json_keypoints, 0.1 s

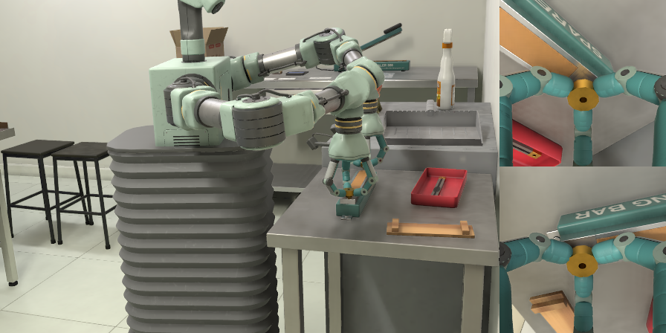R 428 -302 47, 0 1 -100, 82 57 0, 20, tips 0 -19 132, 16 9 132, -15 10 132. L 481 -67 46, 0 0 -100, -86 51 0, 21, tips 0 19 132, 16 -9 132, -16 -9 132. Base. Camera 377 -1649 483, -12 96 -26, 99 11 -5
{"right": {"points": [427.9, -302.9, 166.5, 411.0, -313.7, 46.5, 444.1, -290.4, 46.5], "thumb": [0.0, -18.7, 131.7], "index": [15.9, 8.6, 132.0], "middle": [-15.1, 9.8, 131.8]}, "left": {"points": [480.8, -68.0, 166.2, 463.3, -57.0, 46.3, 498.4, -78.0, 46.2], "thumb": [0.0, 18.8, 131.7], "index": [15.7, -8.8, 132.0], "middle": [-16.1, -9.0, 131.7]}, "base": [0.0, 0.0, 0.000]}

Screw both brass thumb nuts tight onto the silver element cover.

{"right": {"points": [428.5, -303.4, 170.0, 413.8, -317.8, 50.0, 442.1, -287.3, 50.1], "thumb": [0.0, -20.3, 131.8], "index": [16.9, 9.2, 132.0], "middle": [-16.6, 10.3, 131.9]}, "left": {"points": [480.7, -68.0, 170.0, 460.8, -60.7, 50.0, 500.4, -74.1, 49.9], "thumb": [0.0, 20.4, 131.8], "index": [16.3, -9.9, 132.1], "middle": [-17.6, -9.6, 131.8]}, "base": [0.1, 0.0, 0.000]}
